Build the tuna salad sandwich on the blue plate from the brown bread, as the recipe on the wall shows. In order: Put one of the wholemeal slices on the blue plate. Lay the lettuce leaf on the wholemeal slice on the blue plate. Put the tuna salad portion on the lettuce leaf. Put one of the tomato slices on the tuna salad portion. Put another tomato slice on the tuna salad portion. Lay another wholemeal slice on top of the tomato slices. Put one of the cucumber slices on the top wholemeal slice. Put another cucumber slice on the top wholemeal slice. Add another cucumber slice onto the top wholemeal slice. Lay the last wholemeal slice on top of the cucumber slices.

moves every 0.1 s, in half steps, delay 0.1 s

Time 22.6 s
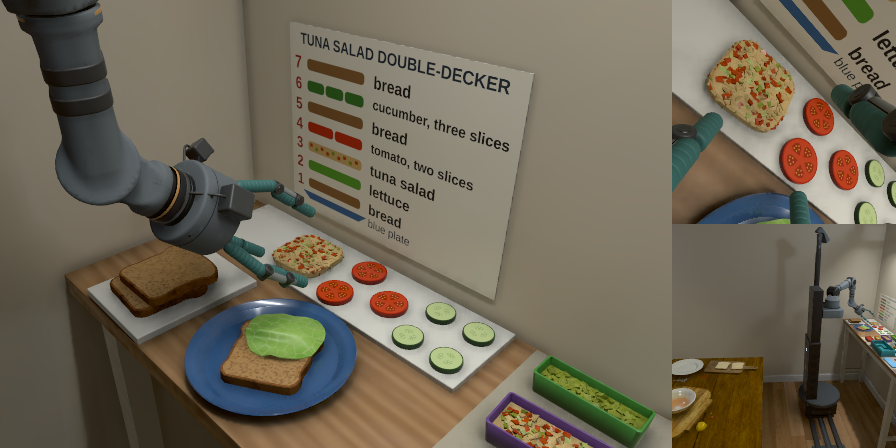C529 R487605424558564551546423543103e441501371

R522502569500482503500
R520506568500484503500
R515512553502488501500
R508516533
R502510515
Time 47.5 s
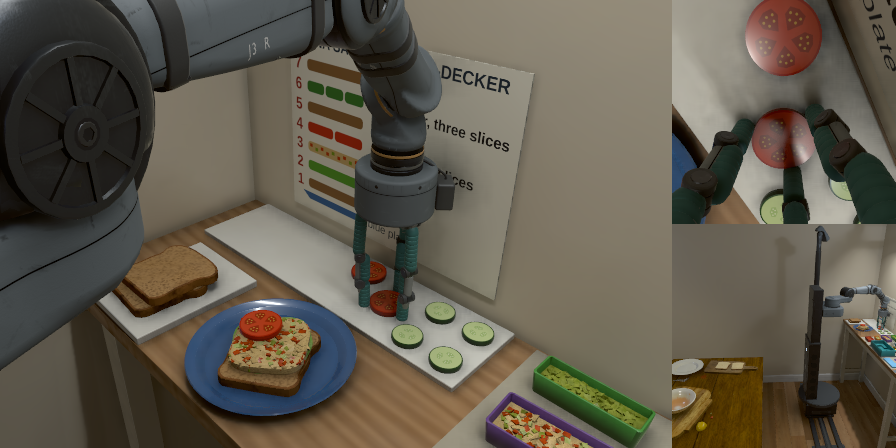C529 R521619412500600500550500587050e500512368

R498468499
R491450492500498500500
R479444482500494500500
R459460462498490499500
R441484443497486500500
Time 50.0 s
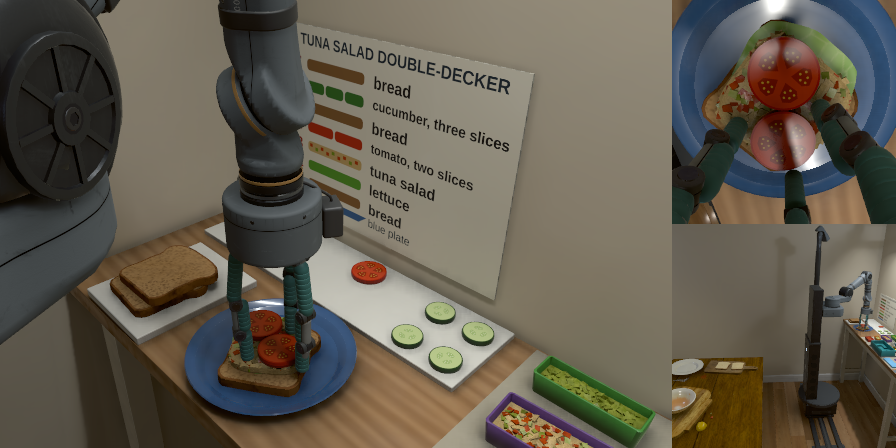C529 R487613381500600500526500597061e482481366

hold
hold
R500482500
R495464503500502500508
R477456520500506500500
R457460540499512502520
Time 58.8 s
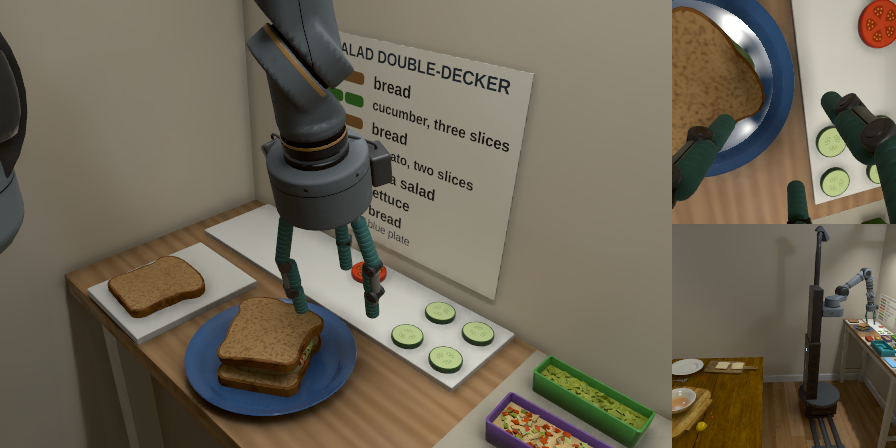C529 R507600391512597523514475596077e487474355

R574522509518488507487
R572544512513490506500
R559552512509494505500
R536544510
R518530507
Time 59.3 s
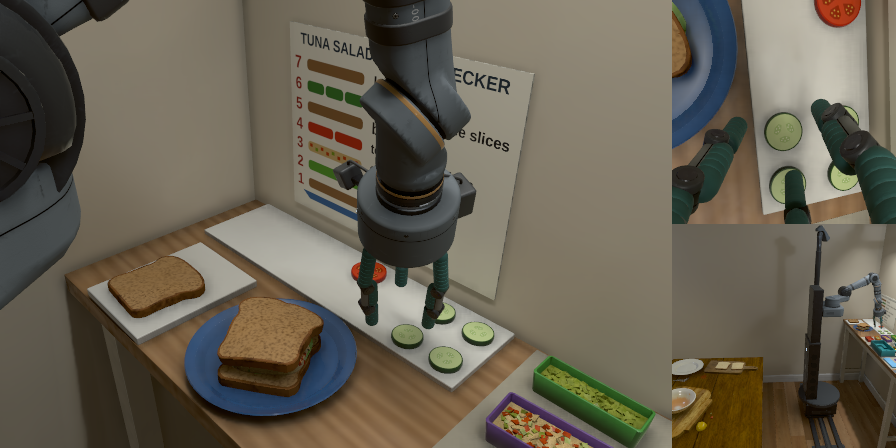C529 R523608393503594535508465593062e506483352

hold
R502502501501500498500
hold
hold
R500510506
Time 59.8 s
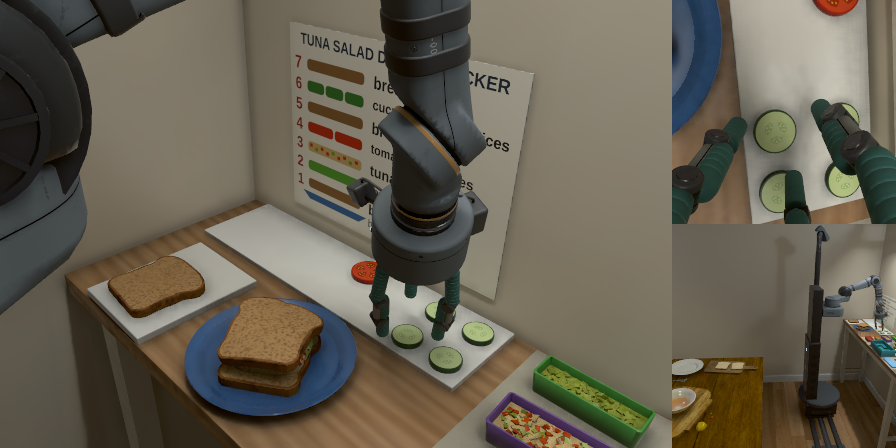C529 R526612394503593536508464593062e508487353

R499520510
R498524511
R499520513500498500496
R501512514
R502506513500500500483
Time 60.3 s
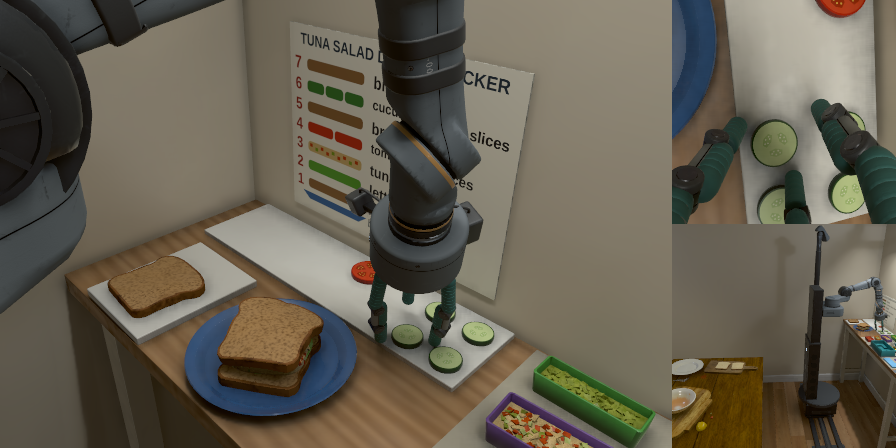C529 R525616396503593535508464593062e509492355

R500506506
R502506501
R504506501
hold
hold
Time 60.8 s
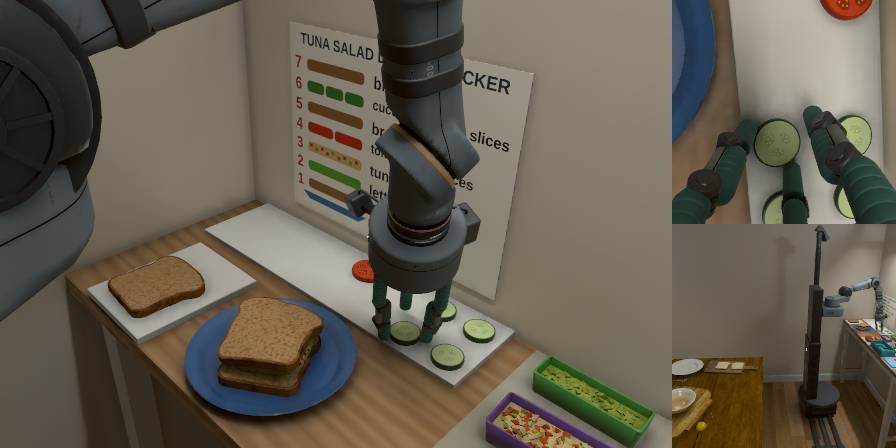C529 R525617397502594535507465593046e509493356

R506490502
R506472502
R496448502
R484432500
R455442500
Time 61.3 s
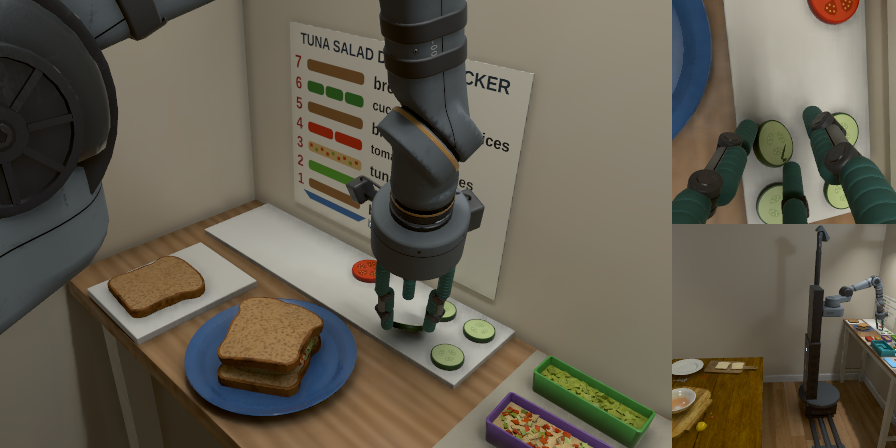C529 R525611398503593535508464593045e508487355

R425466501
R405486502500500500500
R401498501e405494505
R402502500e407500504
R403502498
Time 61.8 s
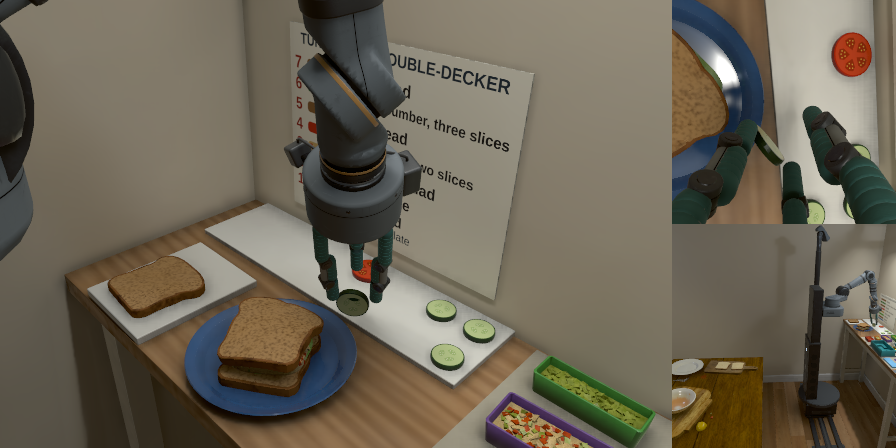C529 R506602398503593536508464593045e490478355

R411502499500500500500
R421500503
R438500501
R460500500
R484502500
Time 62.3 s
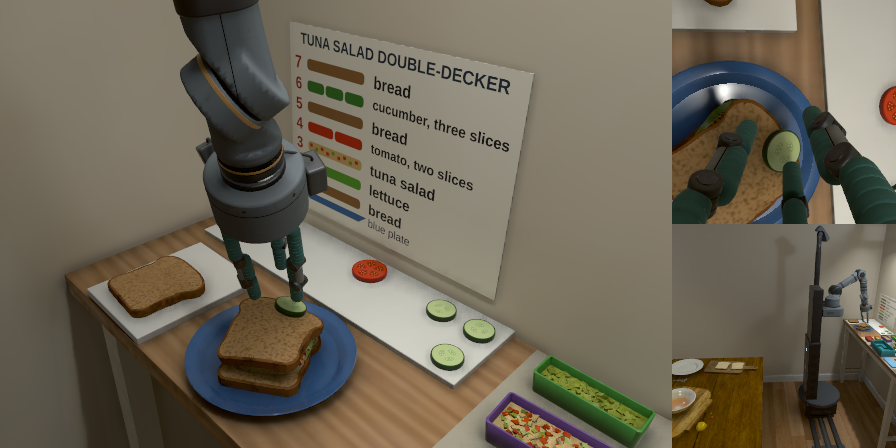C529 R483602398504593536507463593045e470477355

R497502500
hold
hold
R504494501500506503500
R509490502499512504505
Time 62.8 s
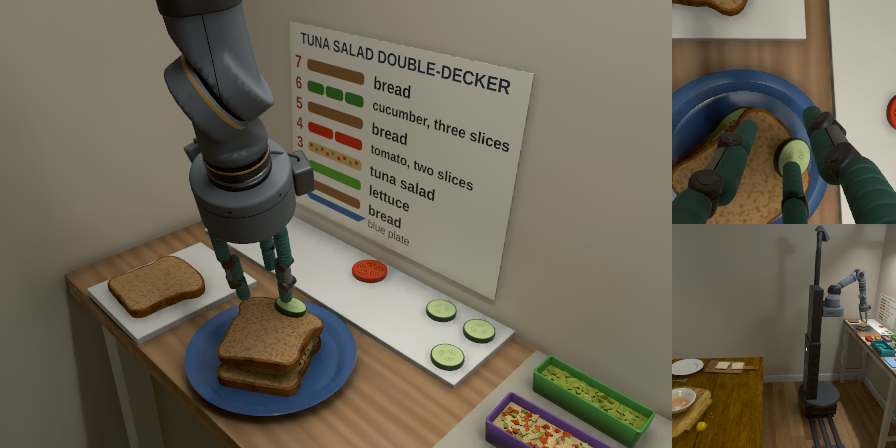C529 R481602398504593536508464593045e468477355

R517494504498520509500
R525500508498528511510
R526504510497530513500
R526506510497530513505
R526506507497530513500
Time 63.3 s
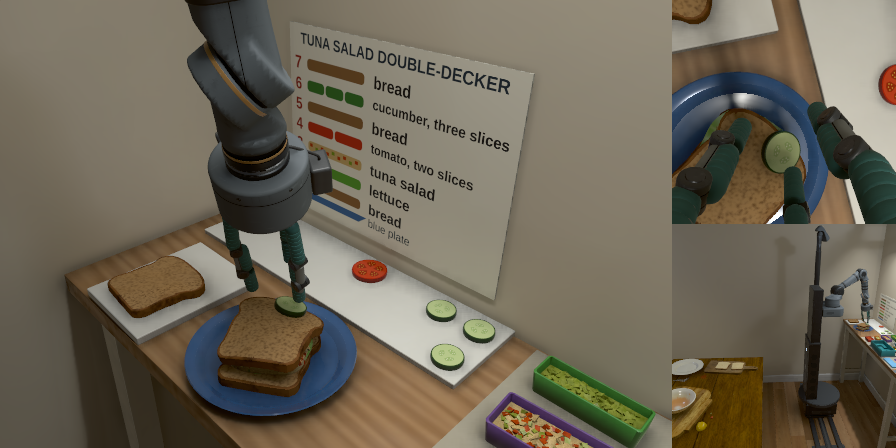C529 R486602400503594533533468589056e475476359

R523504507498530511500
R519504506498522509500
R513502503498514506500
R507500501500508503500
R502500501
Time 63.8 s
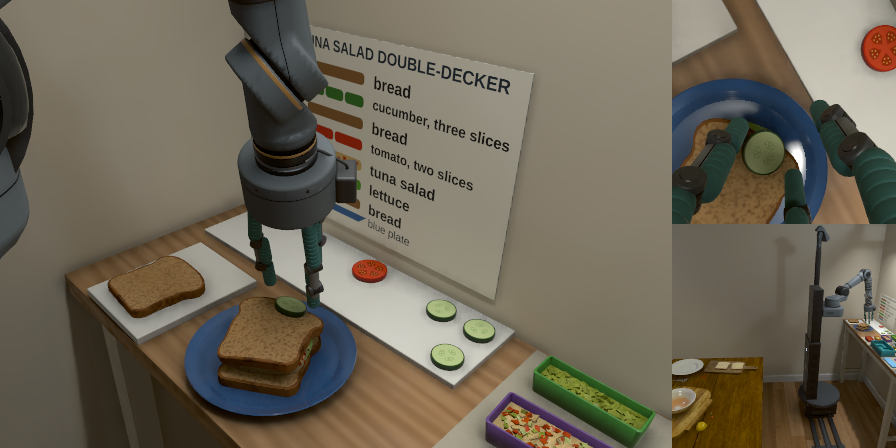C529 R491603401502596529552474581059e481476361

hold
hold
hold
hold
R498512499500498500500
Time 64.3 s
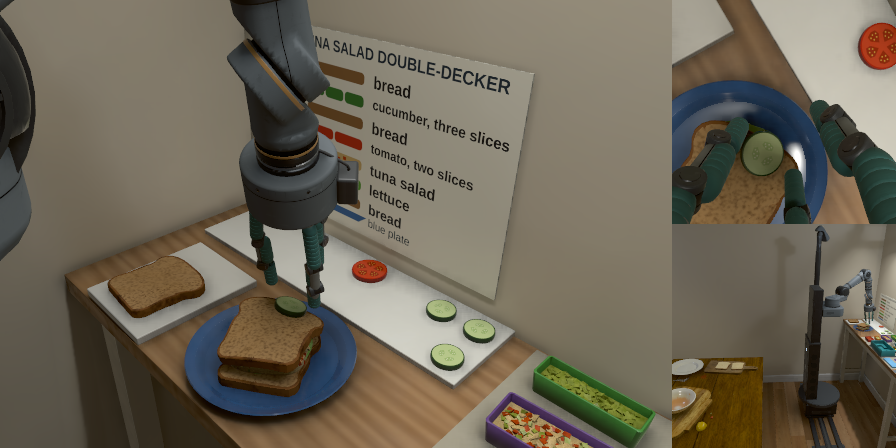C529 R492603401502595530554474580059e481476361

R497522497500498500495
R497520497
R497512497498500499486
R497506495
R497502495500500500500
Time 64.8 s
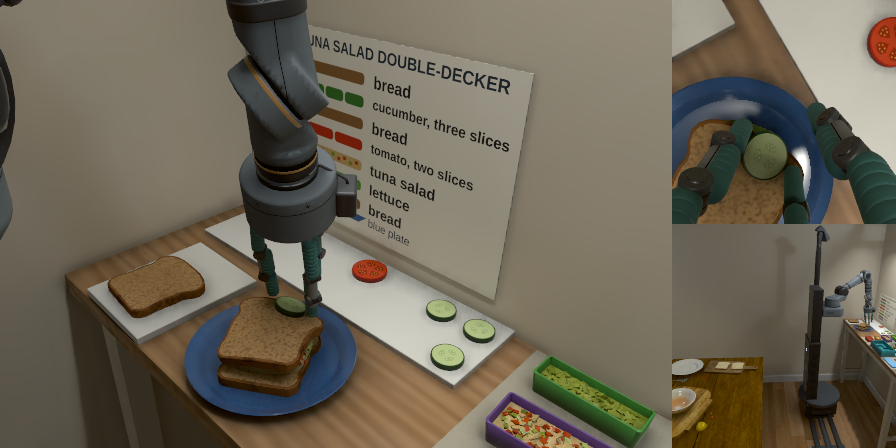C529 R491607400502596529553474581048e480480362

hold
hold
hold
R495494496503498497500
R494490489504496493500
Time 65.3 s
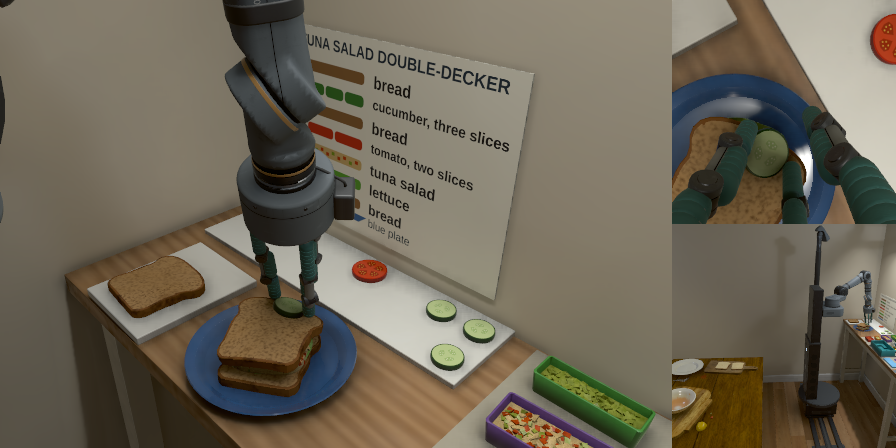C529 R491607400503595530552473581044e480479361

R490490484506494490500
R493494481509492487500
R498500485506494490500
R501502493502498494513
R504498501
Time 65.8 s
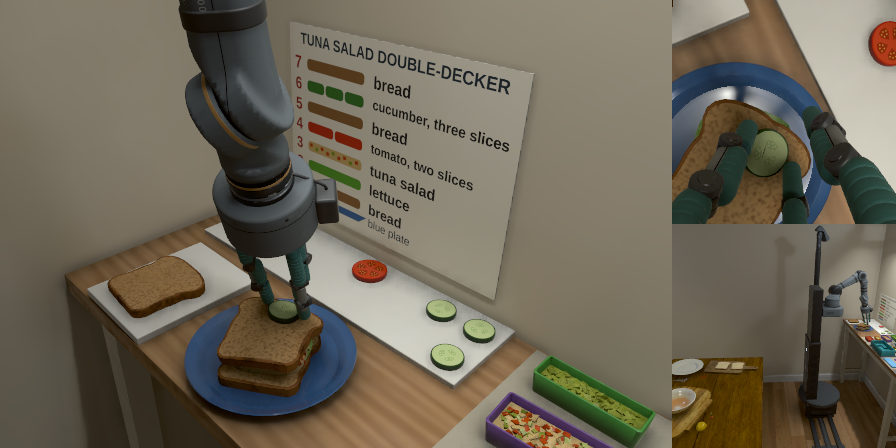C529 R489605396509593536545464581045e472480355

R502490504
R500478503
R500472500
R500482500
hold
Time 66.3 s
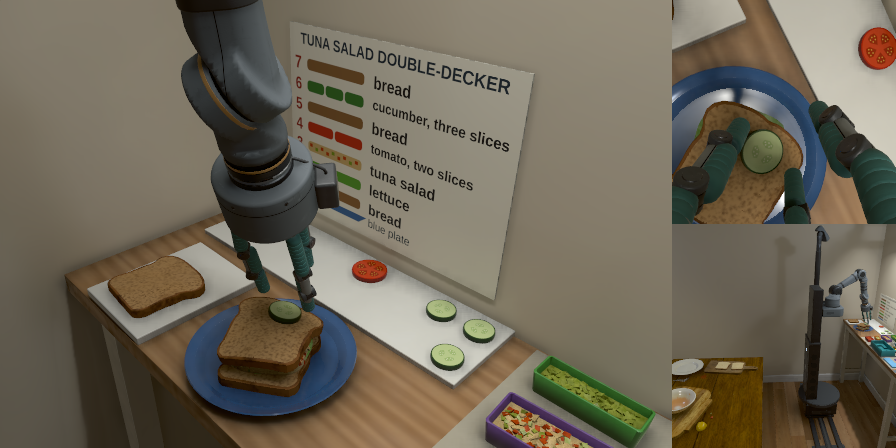C529 R489601396509593536545464581057e472476354

hold
R500500500
hold
R504492498500500500504
R510482498
R531482492498496499500
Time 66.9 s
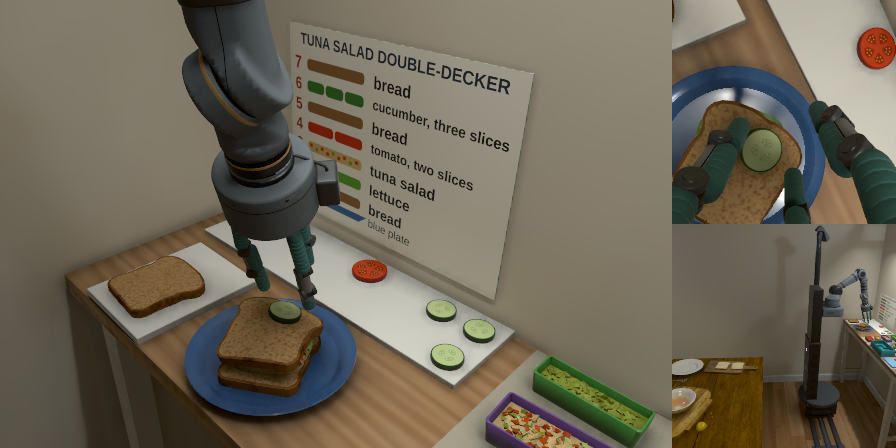C529 R490599396509593536545464582059e472474353

R558490485498494496500
R581498480498492496500
R591500478498492496500
R593502475497492495500
R593502475497492495500
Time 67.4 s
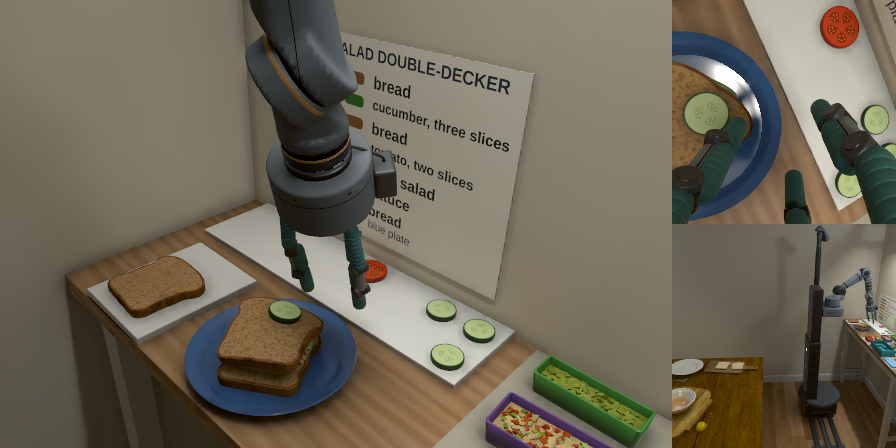C529 R509597392511593535539464585061e489473350

R589510477498492496500
R586526477498494496500
R575542481498496496500e555542489
R557552486500498497500
R538550490
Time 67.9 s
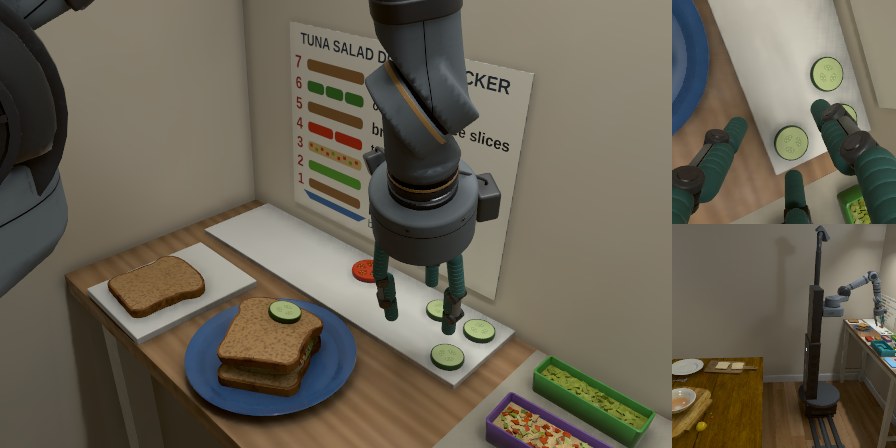C529 R530603386512594533532465588061e505478347

R524538494501500498500
R514522496
R506508500
hold
hold
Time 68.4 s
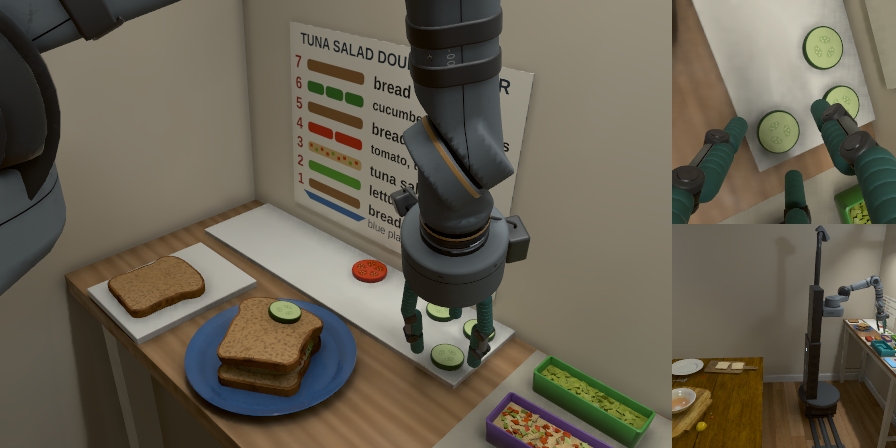C529 R536612384512593534531464588061e511487347

R502510507
R504518514
R505520515
R505518515498500499496
R505512515
